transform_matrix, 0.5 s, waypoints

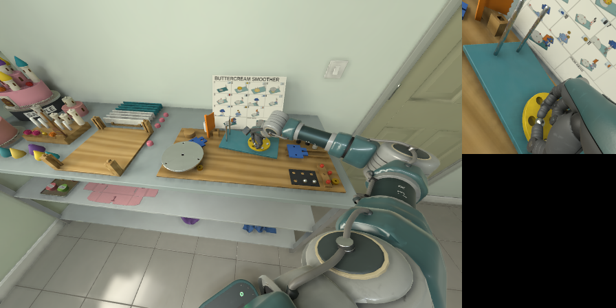R 550 -409 45, 2 0 -100, 97 -25 2, 3, tips 18 34 106, 18 58 108, 7 45 65, -10 41 58, -21 41 52. Base. Head -29 46. Camera 124 -44 553, 61 -33 -72, -48 -88 0
matrix: 0.252 0.968 0.020 0.550 0.968 -0.252 -0.001 -0.409 0.004 0.020 -1.000 0.045; gripper: 0.003; thumb: 0.018 0.034 0.106; index: 0.018 0.058 0.108; middle: 0.007 0.045 0.065; ring: -0.010 0.041 0.058; little: -0.021 0.041 0.052
base: 0.000 0.000 0.000
head: -0.501 0.801

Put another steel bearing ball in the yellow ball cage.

matrix: 0.262 0.965 0.031 0.558 0.965 -0.262 -0.009 -0.408 -0.001 0.032 -0.999 0.035; gripper: 0.001; thumb: 0.018 0.036 0.105; index: 0.018 0.054 0.106; ring: -0.010 0.041 0.057
base: 0.000 0.000 -0.001
head: -0.483 0.799
